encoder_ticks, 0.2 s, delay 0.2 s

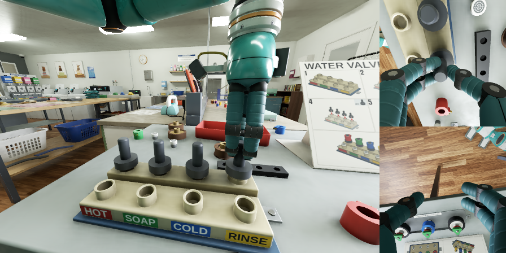R joints 102 89 -65 116 115 -101 -68, 361 -292 241, 1 0 -100, -52 86 0, 49, tips 0 -34 146, 12 33 147, -12 33 147. L joints 97 65 -77 124 -80 83 104, 356 147 100, -1 -2 -100, 91 42 -1, 7, tips 0 12 145, 12 -10 146, -12 -12 146. Torso joints 483. Base. Camera 172 68 186, 66 70 -28, 73 -68 0
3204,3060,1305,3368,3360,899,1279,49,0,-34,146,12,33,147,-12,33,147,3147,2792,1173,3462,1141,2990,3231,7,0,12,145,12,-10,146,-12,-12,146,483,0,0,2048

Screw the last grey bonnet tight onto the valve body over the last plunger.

3204,3058,1304,3368,3360,899,1279,50,0,-35,146,12,33,147,-12,33,147,3122,2783,1201,3460,1130,3010,2657,0,0,1,140,12,0,141,-12,-3,143,483,0,0,2048
